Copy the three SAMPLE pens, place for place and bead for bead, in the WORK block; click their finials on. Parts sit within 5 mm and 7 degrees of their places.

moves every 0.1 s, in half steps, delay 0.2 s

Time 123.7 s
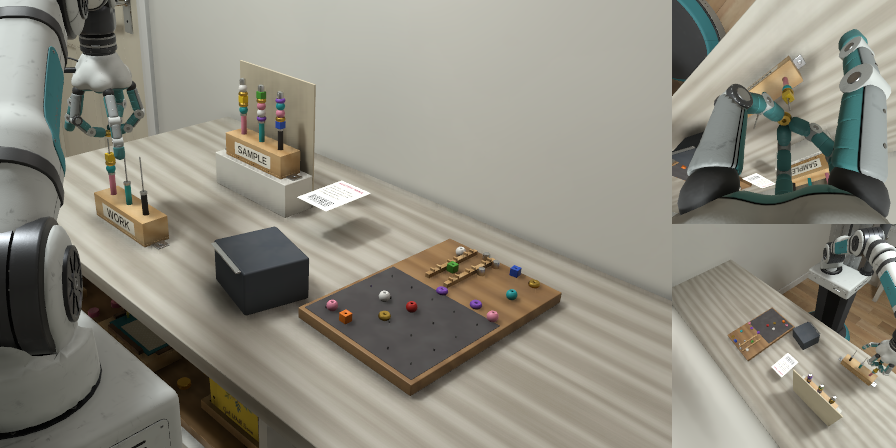C527 R401616554500600500572500570013t500486632i589471645m508512632r492512632l411471645e417538454

R498506504
R498508501
R499508498
R499496496
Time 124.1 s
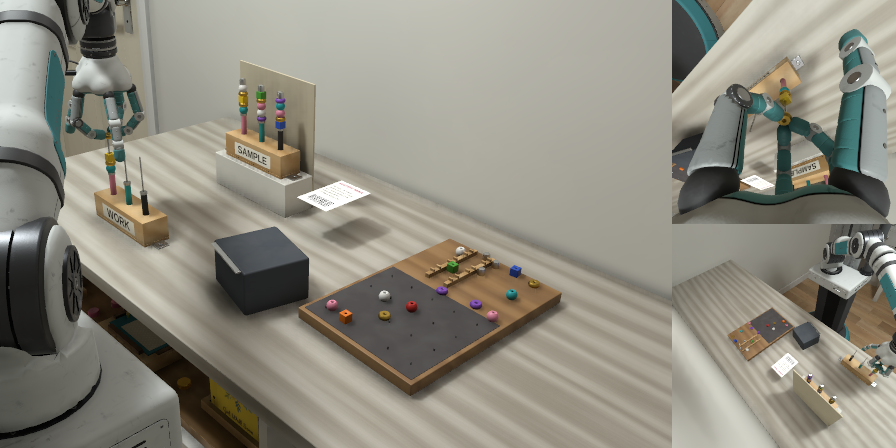C527 R400618556500600500572500570013t500486632i589471645m508512632r492512632l411471645e416540456

hold
R500498497
hold
hold
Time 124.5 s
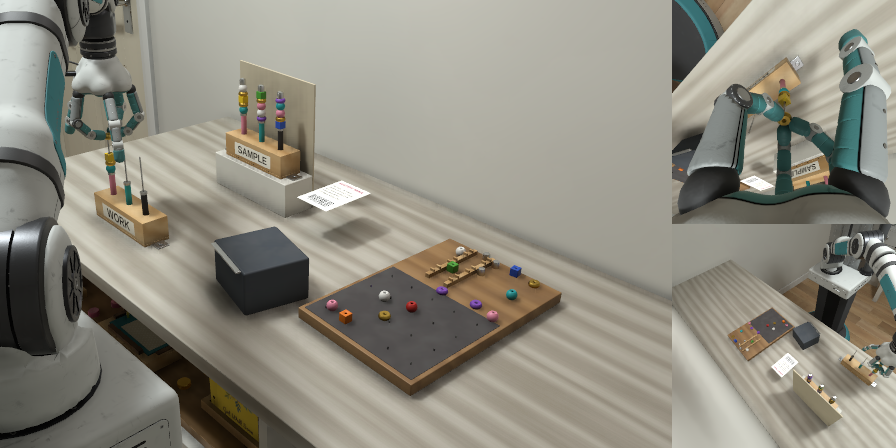C527 R400618556500600500572500570013t500486632i589471645m508512632r492512632l411471645e416540456

hold
R500490497
R501486494
R503486490
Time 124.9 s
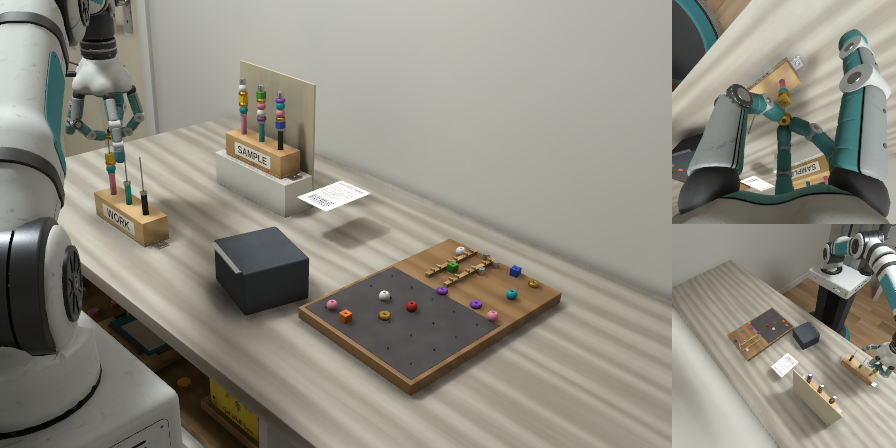C527 R400618556500600500572500570013t500486632i589471645m508512632r492512632l411471645e416540456

R503490488
hold
hold
hold
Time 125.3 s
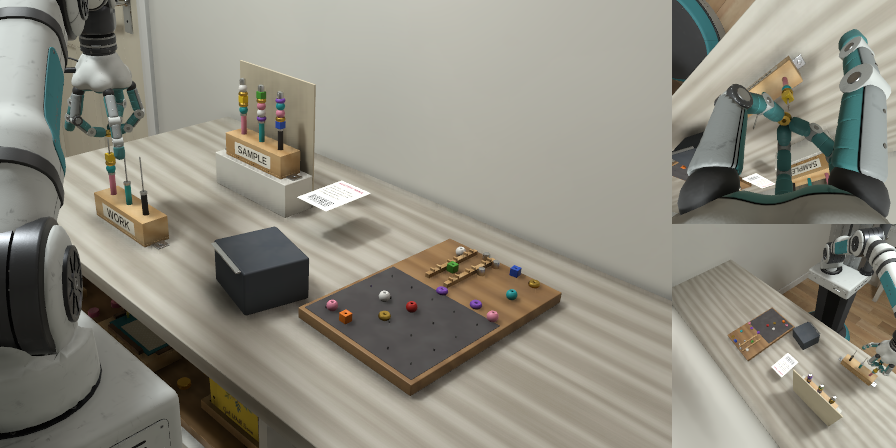C527 R401616554500600500572500570013t500486632i589471645m508512632r492512632l411471645e417537454

R500498497
R499500498
R497504502
R495506504
R495504504
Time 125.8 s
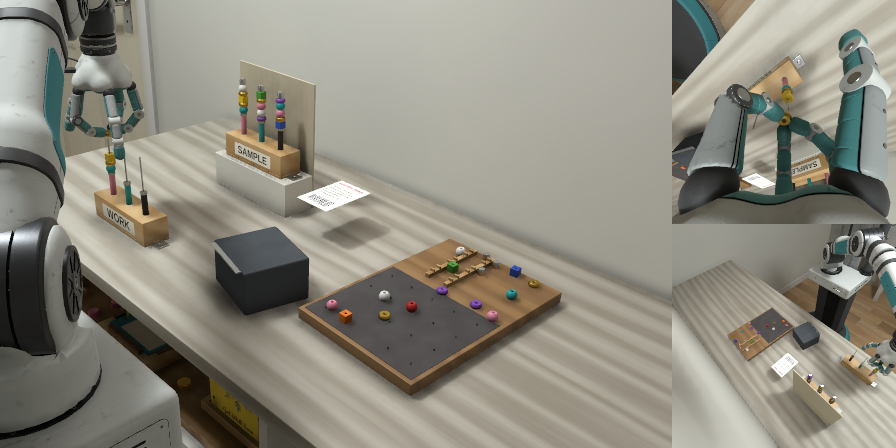C527 R400617555500600500572500570013t500486632i589471645m508512632r492512632l411471645e416538455

R498506501
R499508498
R500508497
R500506497
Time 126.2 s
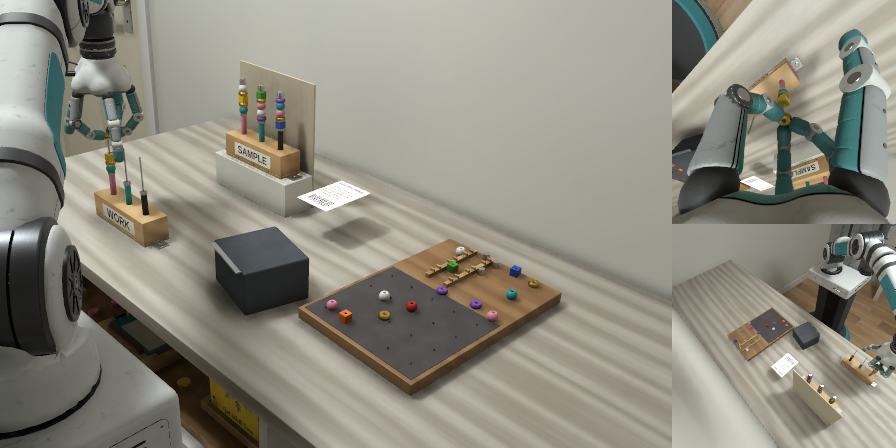C527 R400619556500600500572500570013t500486632i589471645m508512632r492512632l411471645e416540456

hold
hold
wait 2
R499512496
R498524494
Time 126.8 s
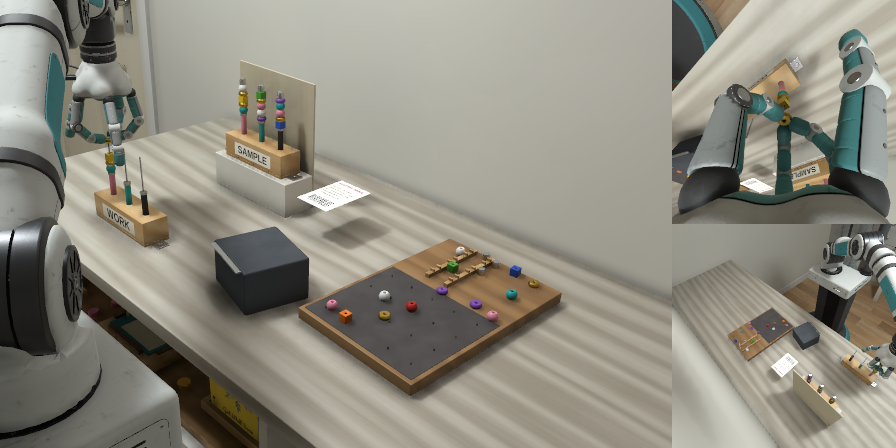C527 R400620556500600500572500570013t500486632i589471645m508512632r492512632l411471645e416540456

R498524494
R499516496
Rm496495497r504494495
hold
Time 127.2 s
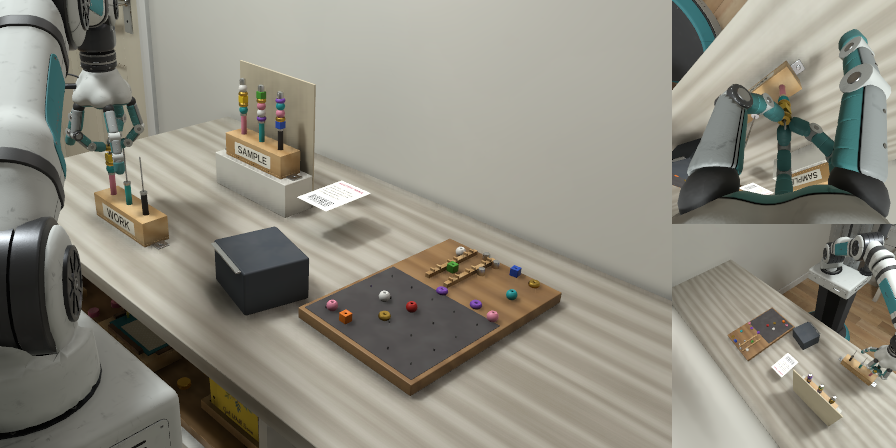C527 R400625556500600500572500570013t500486632i589471645m508512632r492512632l411471645e416541456

R500498497
hold
hold
Rt500504497m497497497r503496496
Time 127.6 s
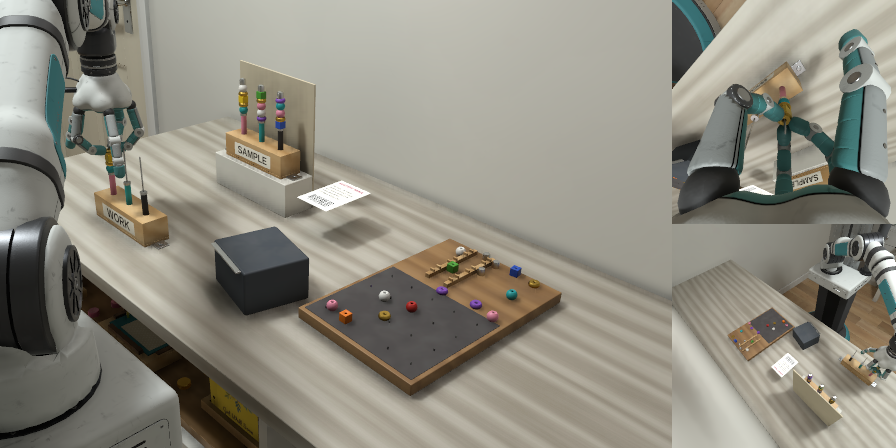C527 R400625556500600500572500570012t500486632i589471645m508512632r492512632l411471645e416541456

Rt500501499m499499499r501499499
Rt500499500m500501500r500501500
hold
Rt500499500m501501500r499501500
Rt500498500m501501500r499501500
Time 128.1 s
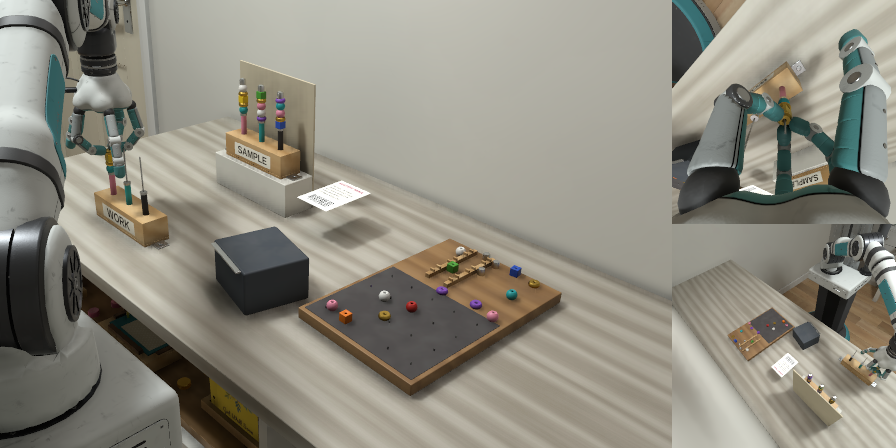C527 R400625556500600500572500570014t500486632i589471645m508512632r492512632l411471645e416541457

Rt500496500i502500499m502503500r498503500l498500499
Ri509497495m502503500r498502500l491497495
Ri513496492l487496493
Ri517494488l483494490
Rl488496492
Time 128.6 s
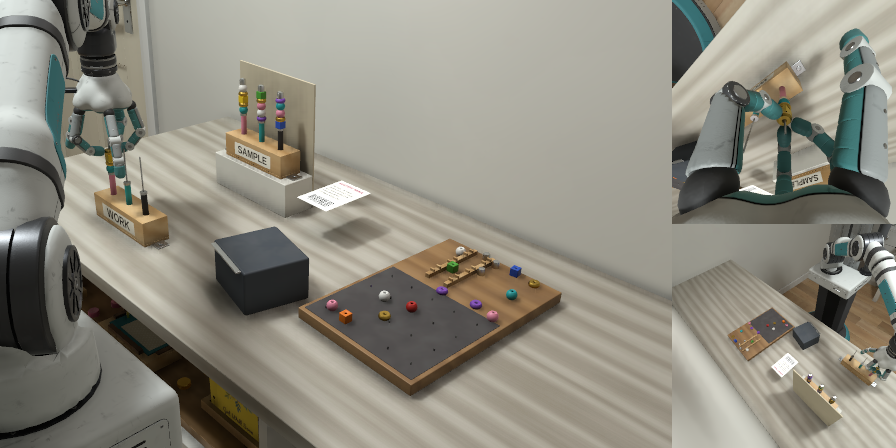C527 R400625556500600500572500570020t500482632i594470643m510515632r490515632l407470643e416541457

Ri510497492l489497492
Ri506498495
Ri504499497l494498495
Ri503499498
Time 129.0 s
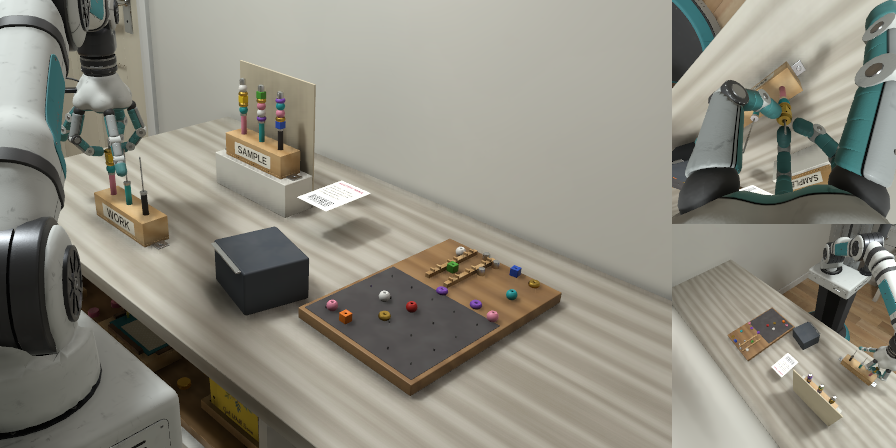C527 R400625556500600500572500570021t500481632i609465632m511515633r489515632l393465634e416541457

R500496497
R500478497i501500499
R505458496
R525444490
